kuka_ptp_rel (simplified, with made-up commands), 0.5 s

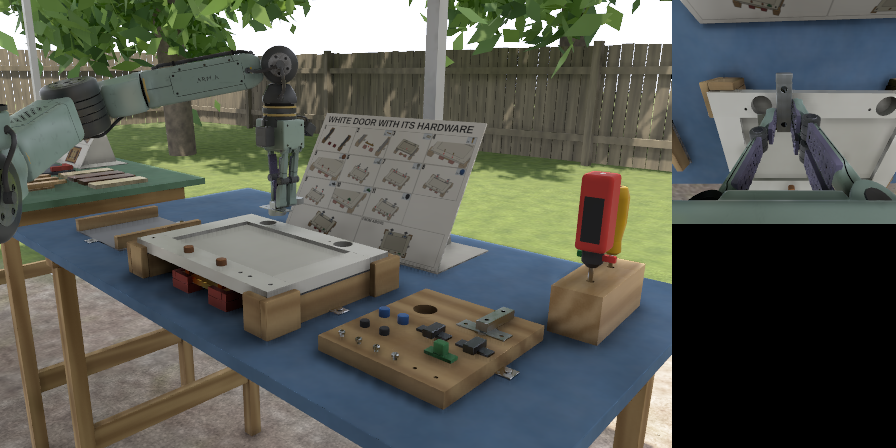R joints -51 102 80 85 -102 -101 144, 775 73 126, -1 -1 -100, 1 -100 1, 17. Torso joints 618. Base. Camera 77 -779 360, 68 68 -26, 71 -71 0

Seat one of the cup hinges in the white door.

PTP_REL {A1 -2.80, A2 -1.74, A3 0.87, A4 -0.32, A5 1.97, A6 1.63, A7 3.65}
GRIP(9.0)
